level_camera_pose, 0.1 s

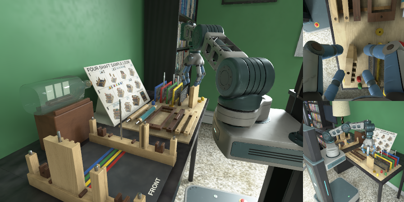R 234 220 966, -1 100 -5, -30 4 95, 64, tips 0 -42 157, 41 0 157, 0 42 157, -42 0 157. Base. Camera 388, 1 33 94, 100 -2 0
R559555491499600495470504595064t500500500i500500500m500500500r500500500 B500500500

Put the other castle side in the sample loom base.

R565556499500600499478501597064
